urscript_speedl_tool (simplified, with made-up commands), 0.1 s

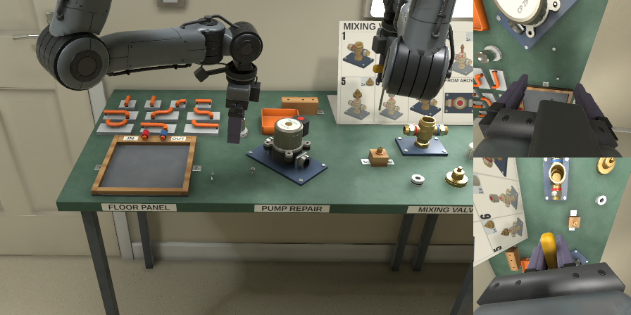R 378 503 1085, 0 100 0, 16 0 -99, 21. L -1 557 947, -7 100 4, -11 3 -99, 94. Base. Camera 701, 0 56 83, 100 0 0

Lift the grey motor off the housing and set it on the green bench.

right: speedl(in_tool([0.000, 0.000, 0.000, 0.00, 0.00, 0.00]), a=5)
right: rq_move(215)
left: speedl(in_tool([0.228, -0.081, -0.002, -0.06, 0.13, -1.39]), a=5)
left: rq_move(0)
set_base([0.000, 0.000, 0.00])
